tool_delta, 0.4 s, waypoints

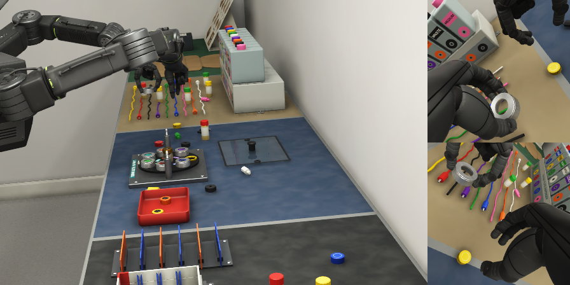R -157 490 2141, 0 100 0, 12 0 99, 31, tips 13 17 104, 20 61 105, 5 61 105, -8 33 55, -18 33 50. L -244 490 2229, 0 100 0, -97 0 -24, 29, tips 12 -18 105, 21 -59 105, 5 -59 105, -8 -36 47, -19 -35 42. Base. Camera 604, -2 29 96, 100 7 0

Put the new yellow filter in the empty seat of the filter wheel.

R498499501500500500501t499500500i500499500m500500500l500500500 L502499500500500500485t502481495i498509498m500509497r500501500l500500500 B500501511
